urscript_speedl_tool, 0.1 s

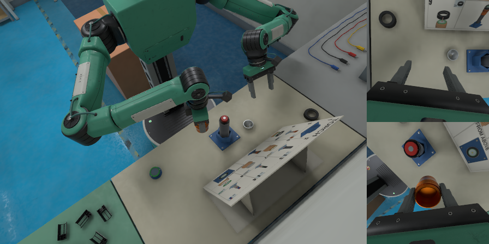R -40 688 433, 0 100 0, 12 0 -99, 52. L 208 747 598, 18 91 -38, -91 0 -42, 73. Base. Camera 868, -13 84 53, 99 15 0

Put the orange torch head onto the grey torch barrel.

speedl(in_tool([0.122, -0.026, -0.053, 0.00, 0.01, -0.53]), a=5) # right
rq_move(153) # right
speedl(in_tool([-0.001, -0.005, 0.000, 0.00, 0.00, 0.00]), a=5) # left
rq_move(86) # left
set_base([0.000, 0.000, 0.00])
